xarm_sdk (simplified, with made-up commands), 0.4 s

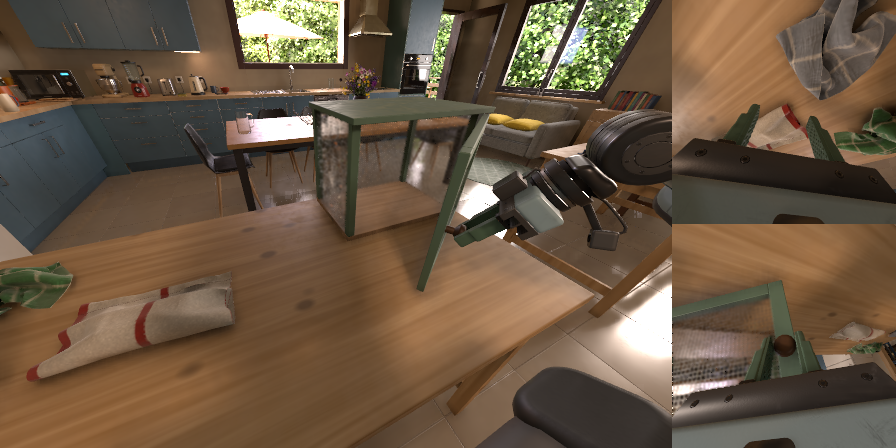R 414 -373 978, 49 34 -80, -55 84 2, 31. L 516 373 938, 12 -16 -98, 77 64 -1, 66. Base. Head -25 35. Camera 225 -35 1216, 74 -35 -57, -42 -91 0
right.set_servo_cartesian([413.7, -373.4, 978.3, 178.4, 36.6, -147.6])
right.set_gripper_position(240)
left.set_servo_cartesian([515.9, 373.1, 938.0, -179.5, 11.3, 130.1])
left.set_gripper_position(510)
base.move(0.0, 0.0, 0.0)
head.move(-25.0, 34.9)

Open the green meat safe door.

right.set_servo_cartesian([389.7, -411.6, 974.7, 179.8, 33.6, -143.1])
right.set_gripper_position(209)
left.set_servo_cartesian([517.5, 371.1, 937.8, -179.6, 11.1, 130.1])
base.move(0.1, -0.1, 0.0)
